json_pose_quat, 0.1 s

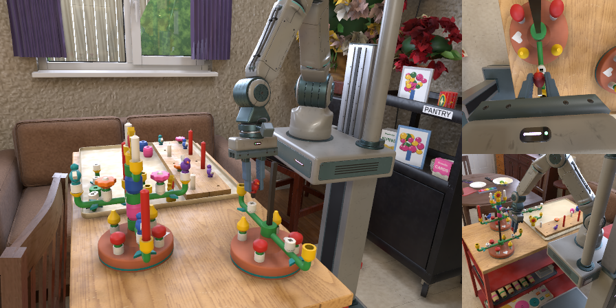R 406 321 139, -1 19 -98, 100 7 0, 22. Base. Camera 741 1062 493, -33 -89 -32, -94 33 4
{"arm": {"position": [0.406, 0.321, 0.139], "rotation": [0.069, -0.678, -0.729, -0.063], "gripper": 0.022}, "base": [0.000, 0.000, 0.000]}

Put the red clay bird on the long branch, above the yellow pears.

{"arm": {"position": [0.409, 0.325, 0.137], "rotation": [0.068, -0.678, -0.729, -0.064], "gripper": 0.000}}
